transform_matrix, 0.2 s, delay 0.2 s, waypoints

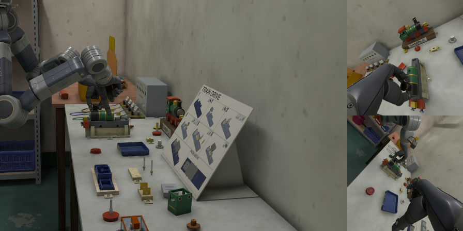R 471 -217 201, 30 14 -94, 21 96 21, 72, tips 15 -12 123, 15 106 124, 6 43 74, -10 40 67, -21 39 60. L 449 97 132, 0 0 -100, -90 -44 0, 22, tips 15 -28 125, 24 -65 126, 6 -65 126, -10 -41 66, -21 -39 59. Base. Camera 269 -1730 517, 27 94 -22, 96 -27 5
right matrix: -0.931 0.208 0.299 0.471 0.259 0.955 0.143 -0.217 -0.255 0.210 -0.944 0.201; gripper: 0.072; thumb: 0.015 -0.012 0.123; index: 0.015 0.106 0.124; middle: 0.006 0.043 0.074; ring: -0.010 0.040 0.067; little: -0.021 0.039 0.060
left matrix: 0.443 -0.897 -0.004 0.449 -0.897 -0.443 0.003 0.097 -0.004 0.002 -1.000 0.132; gripper: 0.022; thumb: 0.015 -0.028 0.125; index: 0.024 -0.065 0.126; middle: 0.006 -0.065 0.126; ring: -0.010 -0.041 0.066; little: -0.021 -0.039 0.059
base: 0.000 0.000 0.000

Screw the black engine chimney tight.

right matrix: -0.931 0.208 0.299 0.471 0.259 0.955 0.142 -0.217 -0.256 0.210 -0.944 0.201; index: 0.016 0.106 0.124; ring: -0.010 0.040 0.066
left matrix: -0.067 -0.998 -0.003 0.449 -0.998 0.067 0.007 0.097 -0.006 0.004 -1.000 0.132; gripper: 0.000; thumb: 0.015 -0.037 0.123; index: 0.024 -0.058 0.125; middle: 0.006 -0.059 0.125; ring: -0.010 -0.041 0.064; little: -0.021 -0.039 0.057
